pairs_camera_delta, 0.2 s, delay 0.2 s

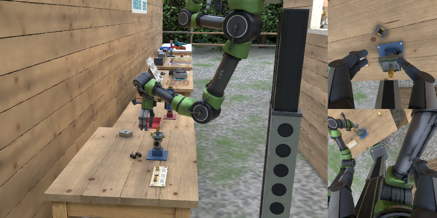R 248 -506 1712, -5 97 25, 48 -20 85, 126, tips 0 -75 146, 12 74 147, -12 74 147. L -83 84 1692, -5 99 14, 36 -11 93, 65, tips 0 41 145, 12 -40 147, -12 -41 147. Base. Camera 1544, 1 -96 -27

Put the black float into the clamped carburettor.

R: position x=+0 y=+0 z=+0 rotation rx=+0.1 ry=+0.0 rz=+0.0 | L: position x=-52 y=+59 z=+4 rotation rx=+3.5 ry=+16.6 rz=+2.2 grip=+1 thumb thumb_x=+0 thumb_y=-1 thumb_z=+0 index index_x=+0 index_y=+0 index_z=+0 middle middle_x=+0 middle_y=-1 middle_z=+0 | base forward=+0 left=+0 turn_left=+0.0
